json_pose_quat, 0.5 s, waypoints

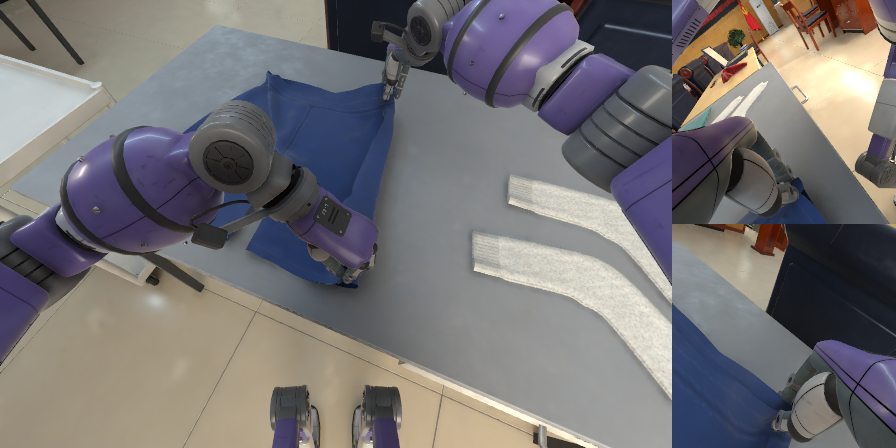R 733 -113 818, 1 14 -99, 100 -6 0, 0, tips 13 38 124, 22 49 125, 3 48 126, -12 47 122. L 314 -12 821, -2 -6 -100, 35 93 -7, 0, tips 18 -41 123, 22 -53 127, 4 -48 124, -12 -47 121. Base. Head 0 60. Camera 180 0 1190, 50 0 -87, 0 -100 0
{"right": {"position": [0.733, -0.113, 0.818], "rotation": [0.048, -0.728, -0.682, -0.053], "gripper": 0.000, "thumb": [0.013, 0.038, 0.124], "index": [0.022, 0.049, 0.125], "middle": [0.003, 0.048, 0.126], "ring": [-0.012, 0.047, 0.122]}, "left": {"position": [0.314, -0.012, 0.821], "rotation": [0.007, -0.177, -0.984, 0.034], "gripper": 0.000, "thumb": [0.018, -0.041, 0.123], "index": [0.022, -0.053, 0.127], "middle": [0.004, -0.048, 0.124], "ring": [-0.012, -0.047, 0.121]}, "base": [0.000, 0.000, 0.000], "head": [-0.001, 1.049]}

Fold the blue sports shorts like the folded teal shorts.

{"right": {"position": [0.735, -0.110, 0.823], "thumb": [0.022, 0.082, 0.097], "index": [0.017, 0.021, 0.110], "middle": [0.006, 0.034, 0.117], "ring": [-0.012, 0.048, 0.122]}, "left": {"position": [0.315, -0.009, 0.833], "rotation": [0.008, -0.177, -0.984, 0.034], "thumb": [0.022, -0.081, 0.098], "index": [0.017, -0.022, 0.110], "middle": [0.005, -0.036, 0.118], "ring": [-0.012, -0.047, 0.122]}, "head": [-0.001, 1.047]}
